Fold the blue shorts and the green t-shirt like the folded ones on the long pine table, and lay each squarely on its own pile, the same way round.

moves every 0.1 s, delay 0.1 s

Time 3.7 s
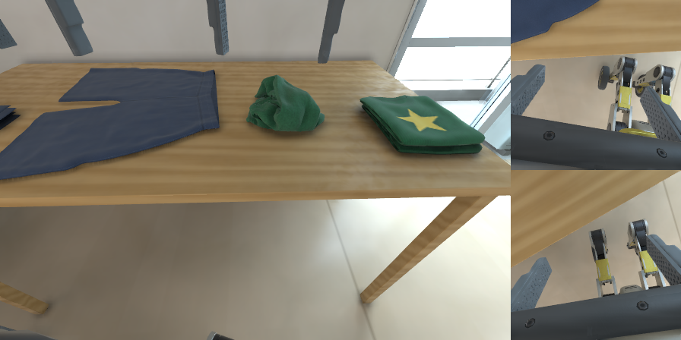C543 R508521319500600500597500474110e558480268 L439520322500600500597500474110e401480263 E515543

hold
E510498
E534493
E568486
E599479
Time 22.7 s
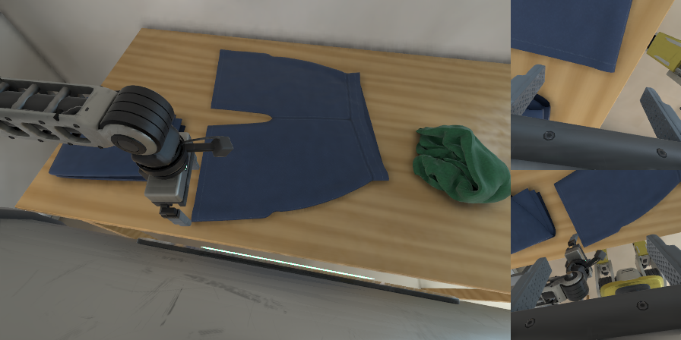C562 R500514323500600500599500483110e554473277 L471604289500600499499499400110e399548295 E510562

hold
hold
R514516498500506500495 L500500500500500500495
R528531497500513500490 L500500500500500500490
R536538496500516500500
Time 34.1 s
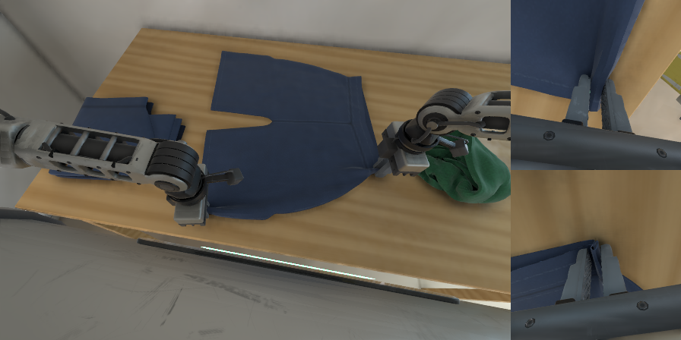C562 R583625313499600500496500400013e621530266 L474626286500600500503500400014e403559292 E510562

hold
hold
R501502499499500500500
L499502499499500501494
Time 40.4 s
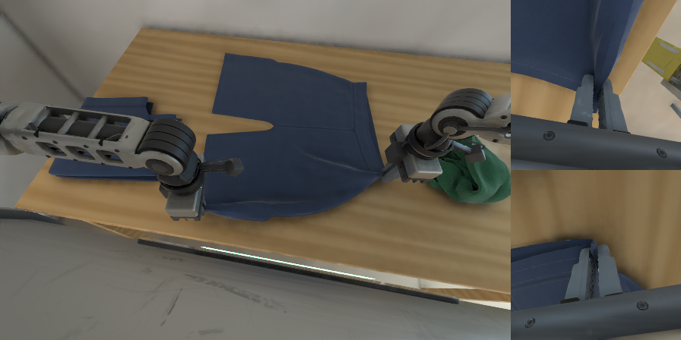C562 R582619305500600500494500400007e625527259 L474615284498600491499491400008e403555295 E510562

R499482481497502500500 L499471495493503501500e501485509
R500482481496502500500e505490487 L500471495493502501500
R500482480496502501500 L500471495493502501500
R500482480496502501495 L500471495493503500500
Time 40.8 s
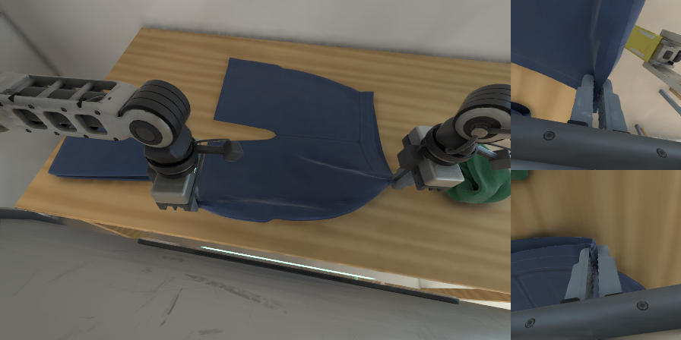C562 R582611297500600497492497400007e628523252 L473602282497598481495481402008e403549298 E510562

R500483479495502500500 L499471495493503500500
R500482480496502500500 L499470496493503501500
R499482481496502501500 L499471496493503501500
R499481482496502501500 L500471496493503500500
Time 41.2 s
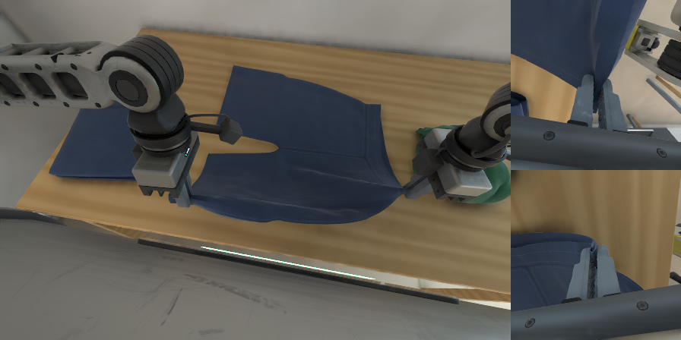C562 R582603288499600492489492401005e630521245 L473590281495596471491471405008e404544300 E510562

R499481482495501500500 L500471497494502500500
R499482482495501500500 L499471498495502500500
R498482483495501501500 L499471499
R498481484495501501500 L500471500499501500500
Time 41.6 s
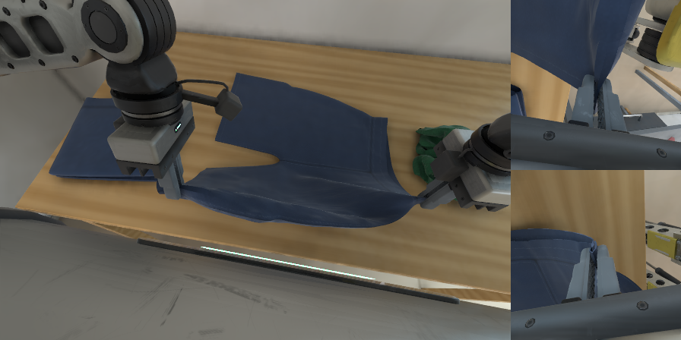C562 R582595280498599486487486402005e632521239 L473577279494593464488463408007e405539303 E510562

R498481484494501501500 L500471500
R498482484494502500500 L500471500500501500500
R498482484494501500500 L500471500500502500500e504478505
R498481484494501501500e500496493 L500471500e502473503
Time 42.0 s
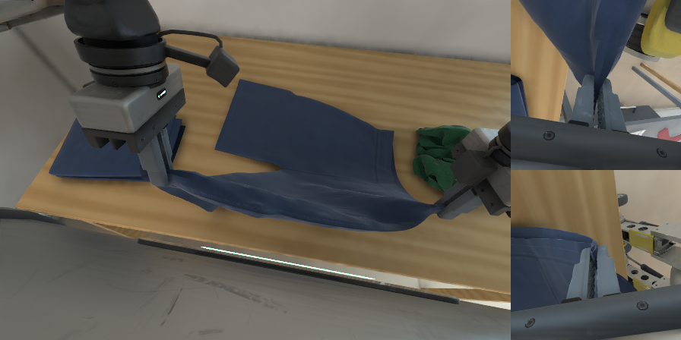C562 R581587274496598478485478404005e632520235 L473564279494593463487463408007e407533305 E510562

R498481484494501501500 L500471500
R498482486495501501500 L500473500499501500500
R498489491 L500484500
R499496497498500500500 L500494500
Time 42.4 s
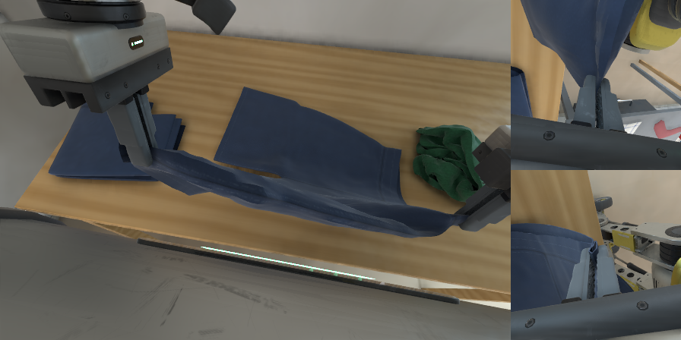C562 R580579267495596471484471406005e633519232 L473552279493593463485462409004e408523306 E510562

hold
L500500500
hold
hold
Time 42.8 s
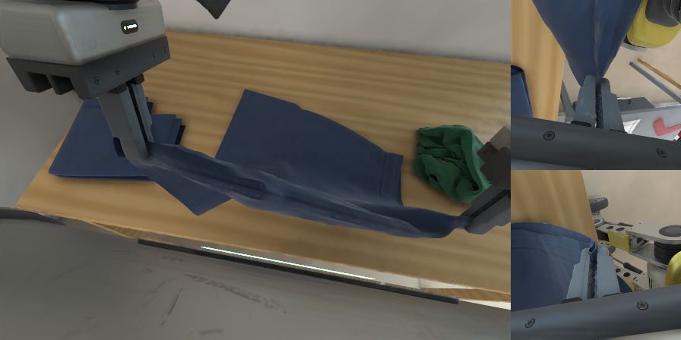C562 R580578266495595469484469406005e633518232 L473550279493592463485462409004e409522307 E510562

hold
hold
hold
hold
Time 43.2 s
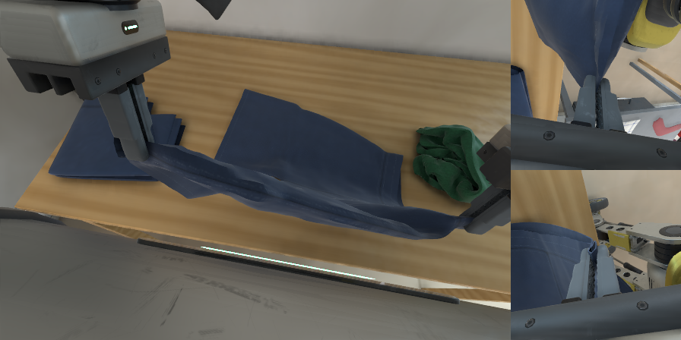C562 R580578266495595469484469406005e633518232 L473550279493592463485462409004e409522307 E510562

hold
hold
hold
hold
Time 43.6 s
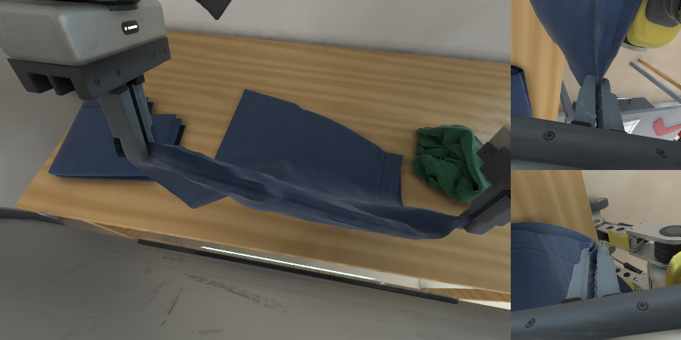C562 R580578266495595469484469406005e633518232 L473550279493592463485462409004e409523307 E510562

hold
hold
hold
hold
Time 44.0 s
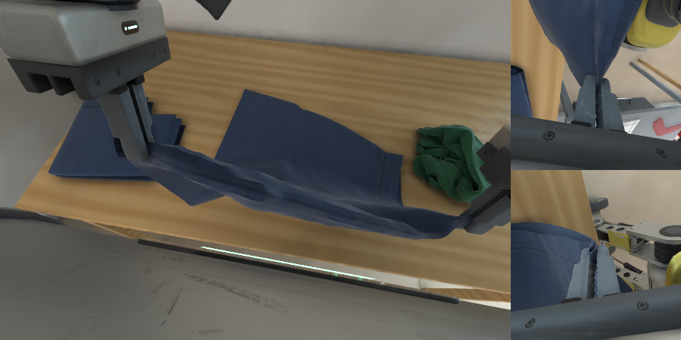C562 R580578266495595469484469406005e633518232 L473550279493592463485462409004e409523307 E510562

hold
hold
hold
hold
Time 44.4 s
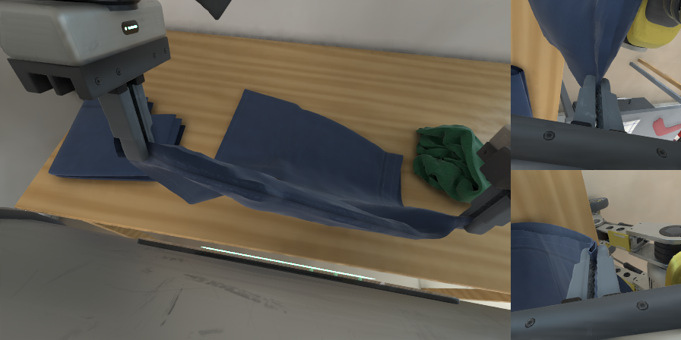C562 R580578266495595469484469406005e633518232 L473550279493592463485462409004e409523307 E510562

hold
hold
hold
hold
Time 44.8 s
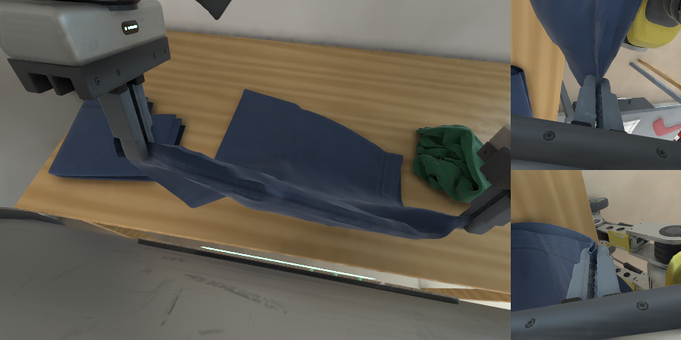C562 R580578266495595469484469406005e633518232 L473550279493592463485462409004e409523307 E510562

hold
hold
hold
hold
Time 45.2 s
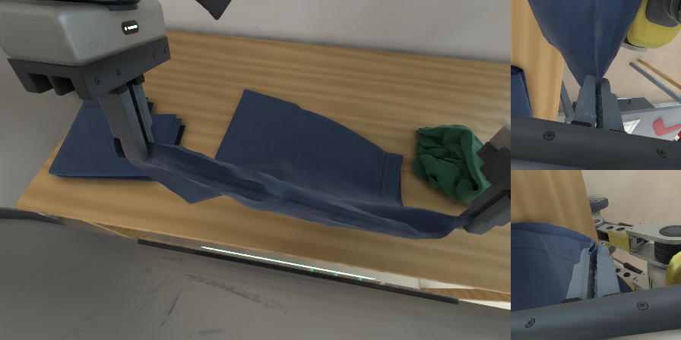C562 R580578266495595469484469406005e633518232 L473550279493592463485462409004e409523307 E510562

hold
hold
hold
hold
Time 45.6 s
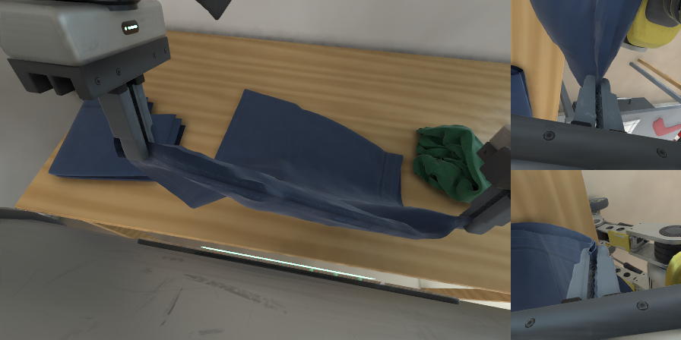C562 R580578266495595469484469406005e633518232 L473550279493592463485462409004e409523307 E510562

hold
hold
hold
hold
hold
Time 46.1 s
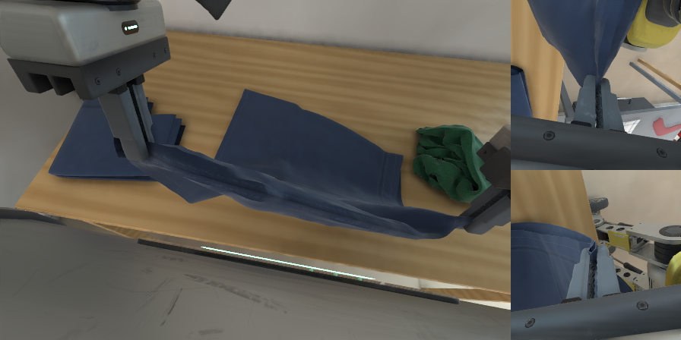C562 R580578266495595469484469406005e633518232 L473550279493592463485462409004e409523307 E510562

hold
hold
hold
R499500500 L499499500501500500500
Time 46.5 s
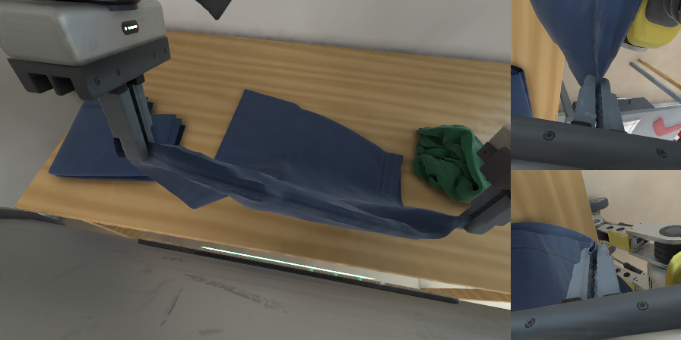C562 R580578266495595469484469406005e633518232 L473550279493592463485462409004e409523307 E510562

R493499501 L495493501503500499500
R487498502 L491486503505500499500
R483497502 L488483504506500499500
R482498503 L488483504506500499500e489483489
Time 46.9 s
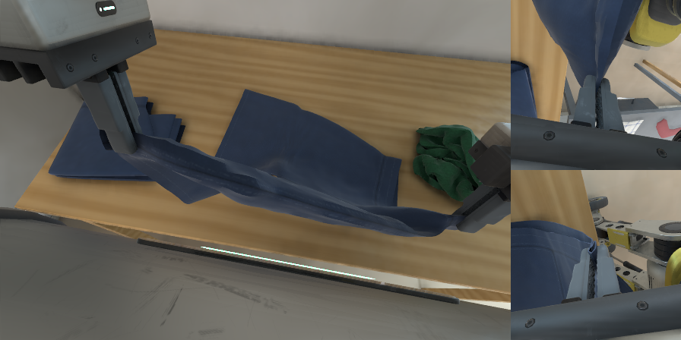C562 R576578267495595469484469406005e632517235 L471547280494594467484467407004e407521305 E510562

R482498503 L489483503506500499500e485479486
R484498502 L490484503506500499500
R490499501 L493490502
L497496501
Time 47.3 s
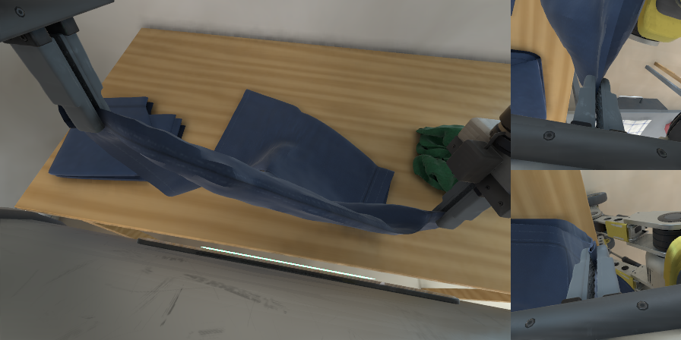C562 R569577268495595469485469406005e630514243 L466540282496597476484476404004e402514300 E510562

hold
hold
R500499500
hold
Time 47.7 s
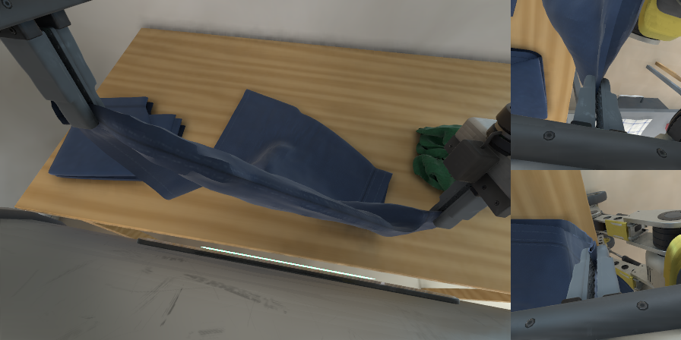C562 R569577268495595469484469406005e630513244 L466540282496597476484475404004e401513300 E510562

hold
hold
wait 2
B503500500
B513500500
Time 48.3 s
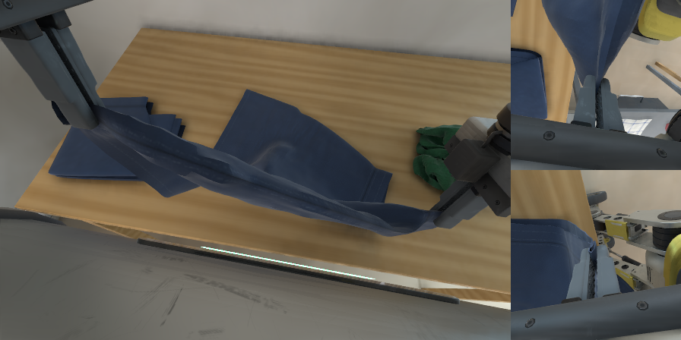C562 R569577268495595469484469406005e630513244 L466540282496597476484475404004e401513300 E510562

B525500500
B531500500
B524500500
hold
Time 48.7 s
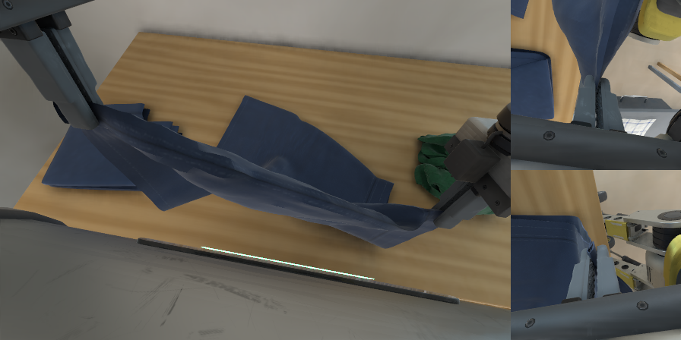C562 R569577268495595469484469406005e630513243 L466540282496597476484475404004e401513300 E510562

hold
hold
hold
hold
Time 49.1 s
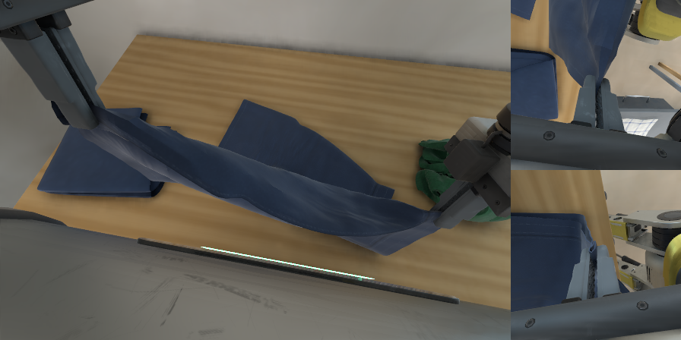C562 R569577268495595470484469406005e630513244 L466540282496597476484475404004e401513300 E510562

hold
hold
hold
hold
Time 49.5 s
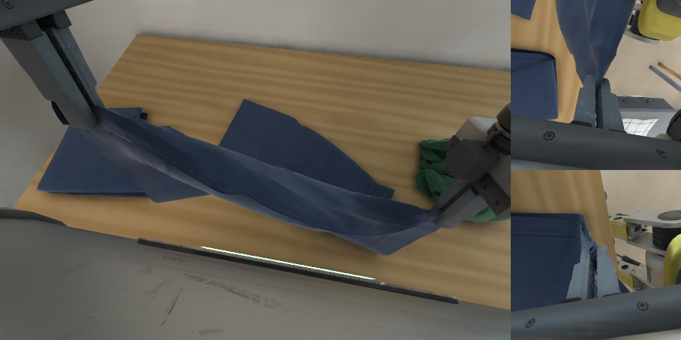C562 R569577268495595469484469406005e630513244 L466540282496597476484475404004e401513300 E510562

hold
hold
hold
hold
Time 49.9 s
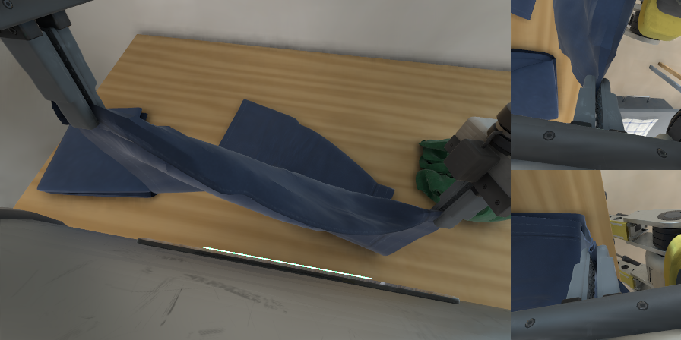C562 R569577268495595469484469406005e630513244 L466540282496597476484475404004e401513300 E510562

hold
hold
hold
hold
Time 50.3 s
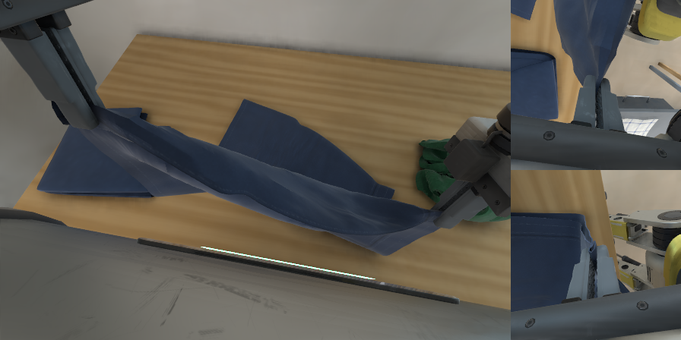C562 R569577268495595469484469406005e630513244 L466540282496597476484475404004e401513300 E510562

R500504497499501500500 L504508512500501500500
R500508494498502499500 L507515523500502499500e503503502
R500510493497503499500 L509519529500503499500e503501502
R500510492497503500500 L509518529501503499500e503498502
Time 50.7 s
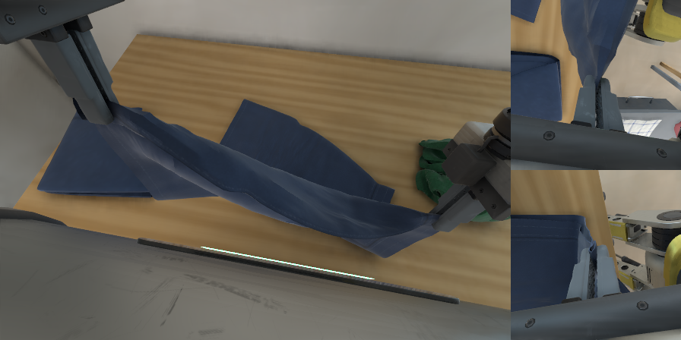C562 R569578267495595468483468407005e630514244 L467543286496597475482475405004e402515301 E510562

R500510492497503500500 L509519528500503499500e505504505
R501510493498503499500 L509519528500503499500e507507507
R501510495498503499500 L509519529501503499500
R501511497497503499500 L509519528501503499500
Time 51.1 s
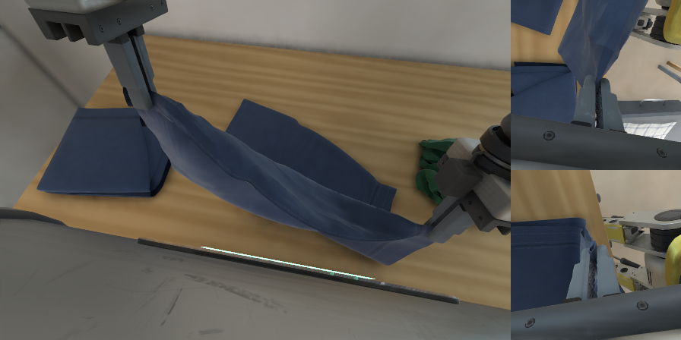C562 R569583264494593465479465409005e630516244 L471551298496597475478475406004e404516303 E510562

R503511500497503500500 L510519528501503499500
R504511502497502500500 L510519529502502499500
R504511505497502499500 L511518529503502499500
R505511507498502499500 L511518528502502499500
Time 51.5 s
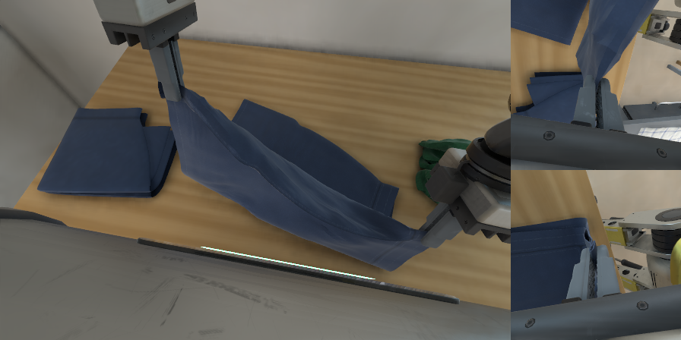C562 R570588263493592461475461411005e630518244 L475559311496597477474476406004e409521306 E510562

R506511510498502499500 L511518528502502499500
R506511511497502500500 L511518528502502499500
R506511512497502500500 L511519528502502499500
R506512512497502499500 L511520528502502500500e516505508
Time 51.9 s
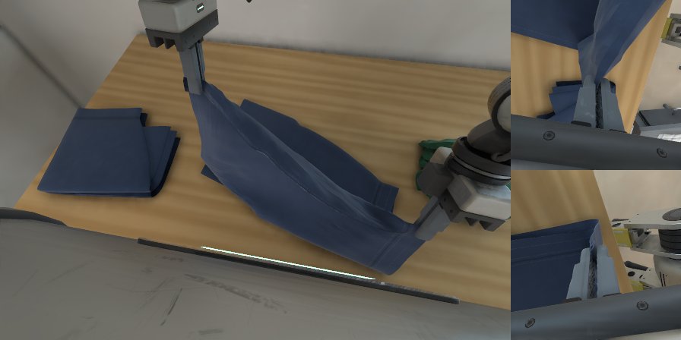C562 R572592267493590458472458414005e629519248 L480567323497598479471479407004e415524310 E510562

R506512512498502499500 L511520526503502499500e515503508
R506512513498502499500 L511520525503502499500
R506512512498502499500 L510522525503502499500
R505513512498502500500 L509523524503502499500
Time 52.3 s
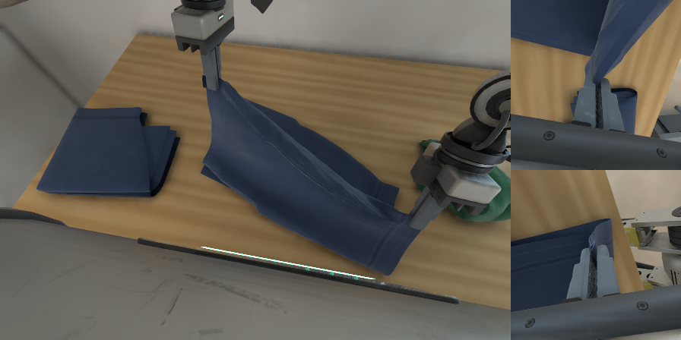C562 R574597273492589455469455416005e628520253 L485576334497598482468482407004e421526313 E510562

R505513511498502500500e496502510 L508525523503501499500
R505513512e495502511 L508526522504501499500
R505513512499501499500e495503511 L508527521504501499500
R505514512499501499500e494506512 L507527521504501500500
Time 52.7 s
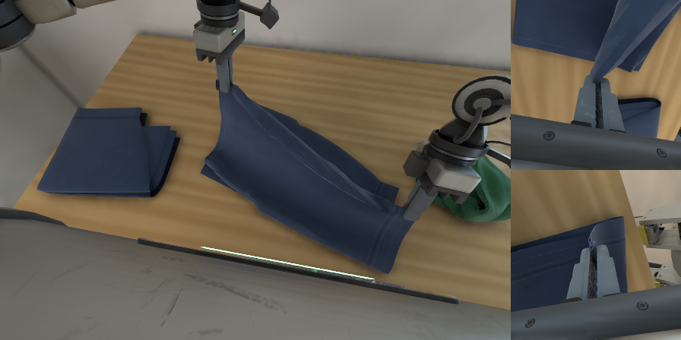C562 R577603278492588453467453418005e626522257 L489586344498599486466486407004e427531315 E510562

R504513512499501499500e494504512 L507528521504501500500
R504514512499501499500 L507529520504501499500e514516501
R505514513499502499500 L507529520504501499500
R505513511 L507526519504501499500
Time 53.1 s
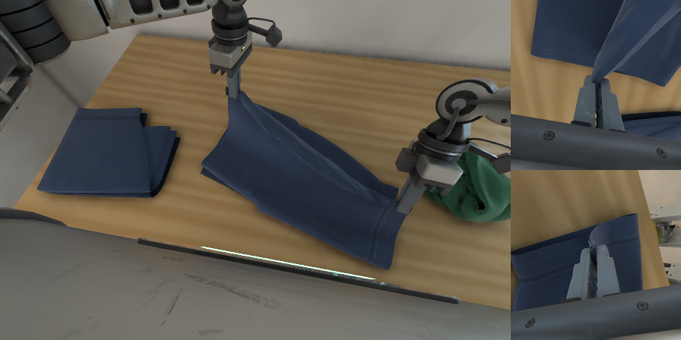C562 R578609283492587451465452420005e623524262 L492599353498600491464491407004e434537316 E510562

R503508507 L505516513
hold
hold
hold
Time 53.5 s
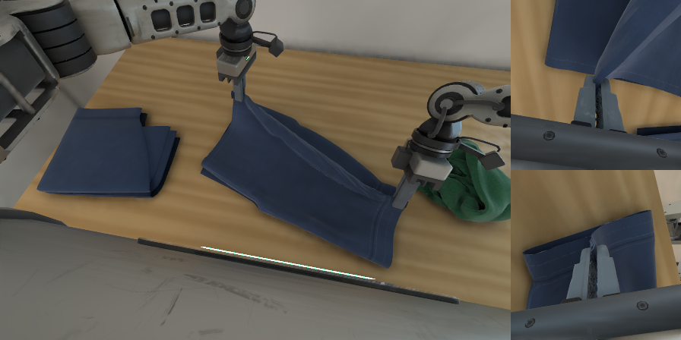C562 R580613286492587451464451420005e622526265 L494606358499600494463494407004e439540316 E510562

hold
hold
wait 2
R501500500492500501500 L501502501498500501500
R502500500485500502500 L502505502496500501500
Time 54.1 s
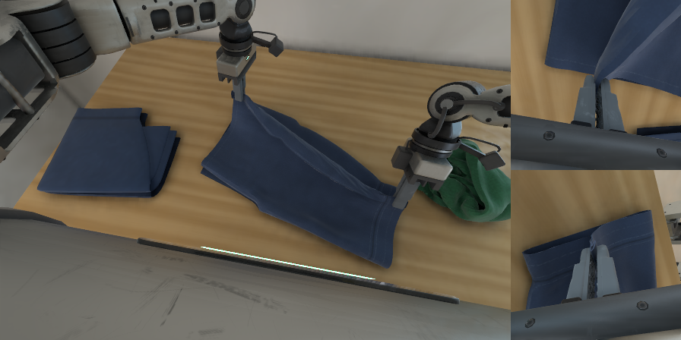C562 R580612286491586450464451421005e622526265 L494606358499600494463494407004e438540316 E510562

R502500500482500503500 L502507502495500501500
R502500500482500503500 L501506502495500501500
R501500499482500503500 L502505502495500501500
R502500500482500503500 L503505502496500501500
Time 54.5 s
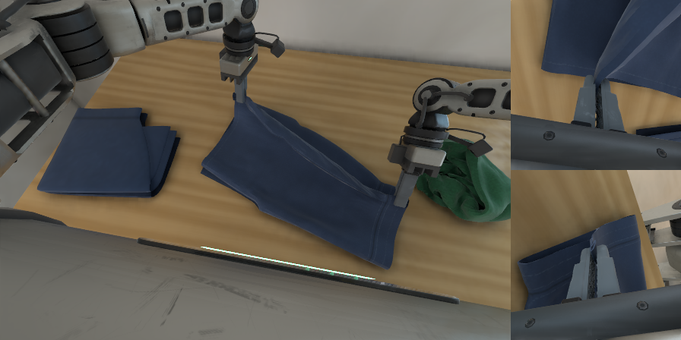C562 R581612286488570430466430437005e616531272 L495608359498599487463487408004e444542317 E510562

R502499500482500503500 L502506502496500501500
R502499500482500503500 L502505502495500501500
R502499500482499502500 L502505502495500501500
R502499501484499502500 L502505502495500501500
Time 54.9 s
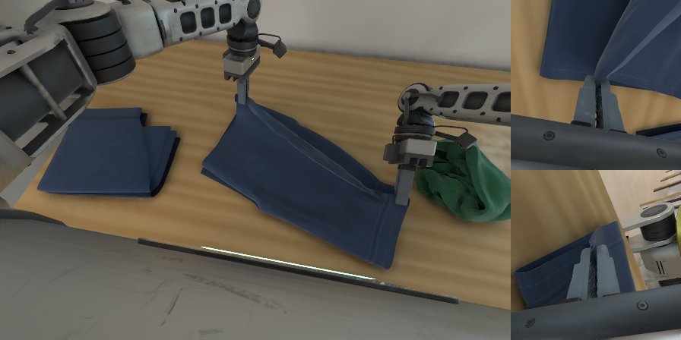C562 R581612286485549414470415457005e608539279 L496611360497598480463480409004e451543317 E510562

R501499500490500502500 L501504501
hold
hold
R500500500
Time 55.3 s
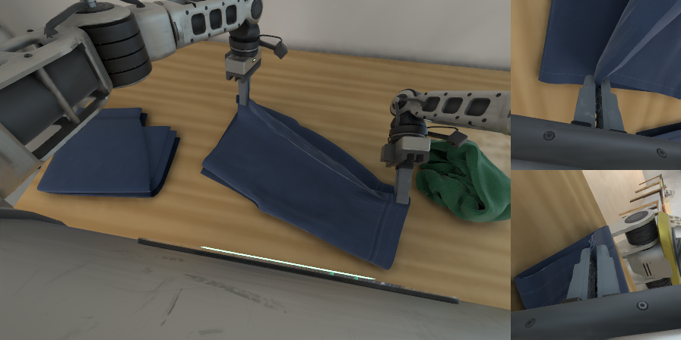C562 R581612286484538409472410468005e602545282 L496612360496597476463476410004e456544316 E510562

hold
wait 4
R502502504501499499500 L501505503502500500500
R504504507503499499500 L502511505505500500500
R505505509504500499500 L502515506506500499500
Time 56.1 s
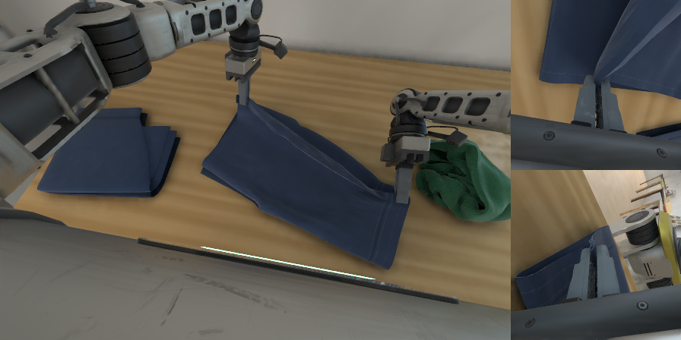C562 R582612287484539409471410467005e602545283 L496613360496597477464477410004e456544316 E510562

R506505509505500499500 L502514506506500499500
R505505509505500499500 L502514506505500499500
R505504508504500500500 L502513505505500499500
R503503505503499500500 L501508504
